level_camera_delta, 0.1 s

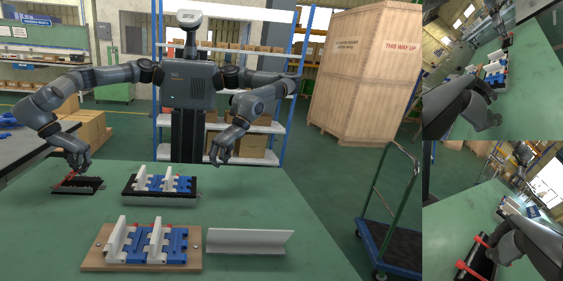R -409 395 680, 0 100 0, 100 0 5, 1, tips 17 37 123, 24 55 125, 6 54 124, -13 42 56. L 63 358 736, 0 100 0, 79 -1 61, 29, tips 17 -24 123, 26 -70 125, 6 -69 125, -13 -40 66. Base. Camera 458, 3 36 93, 100 -8 0

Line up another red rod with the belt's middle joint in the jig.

R520500511500500500499t501509497i500494498m500496498r500500500 L500500500500500500501t500500501i501499500m500500500r500500499 B500500500
